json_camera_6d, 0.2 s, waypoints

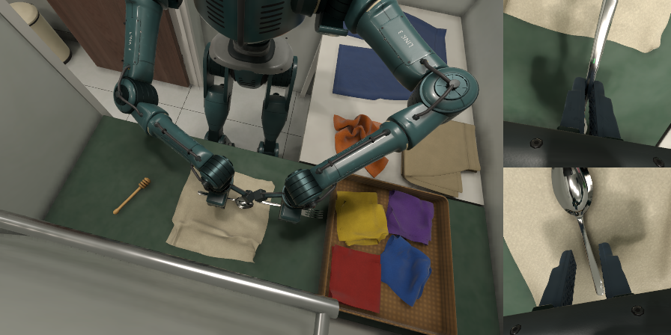R -86 85 714, -4 36 93, -23 90 -36, 26. L 98 113 667, -4 35 94, 23 -91 34, 7. Base. Camera 1530, 5 -36 -93
{"right": {"position": [-0.086, 0.085, 0.714], "rotation": [0.972, 0.231, -0.047, -0.232, 0.902, -0.364], "gripper": 0.026}, "left": {"position": [0.098, 0.113, 0.667], "rotation": [-0.973, -0.225, 0.043, 0.226, -0.911, 0.345], "gripper": 0.007}, "base": [0.000, 0.000, 0.000]}

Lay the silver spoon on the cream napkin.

{"right": {"position": [-0.090, 0.081, 0.704], "rotation": [0.951, 0.301, -0.075, -0.307, 0.881, -0.360], "gripper": 0.029}, "left": {"position": [0.094, 0.112, 0.668], "rotation": [-0.974, -0.224, 0.043, 0.225, -0.911, 0.345], "gripper": 0.000}, "base": [0.000, 0.000, 0.000]}
